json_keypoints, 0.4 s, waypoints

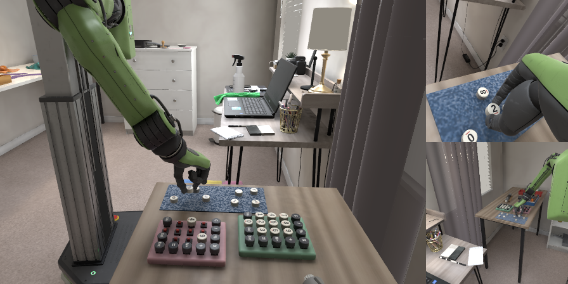R 327 -464 40, -7 12 -99, 86 52 0, 7, tips 15 32 124, 16 63 125, 6 44 67, -10 41 60. Base. Camera 336 -1141 434, 7 93 -37, 100 -7 1
{"arm": {"points": [335.3, -478.7, 158.9, 315.1, -471.0, 40.1, 338.0, -457.2, 40.1], "thumb": [15.0, 31.6, 124.1], "index": [15.6, 62.6, 125.4], "middle": [6.4, 43.8, 67.5], "ring": [-10.0, 41.0, 59.8]}, "base": [0.0, 0.0, 0.000]}

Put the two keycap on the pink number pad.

{"arm": {"points": [334.5, -478.3, 214.4, 317.0, -468.5, 95.7, 334.1, -458.1, 95.7], "thumb": [15.3, 37.0, 122.7], "index": [15.7, 56.4, 123.4], "middle": [6.3, 43.8, 67.3], "ring": [-10.0, 40.5, 60.0]}}
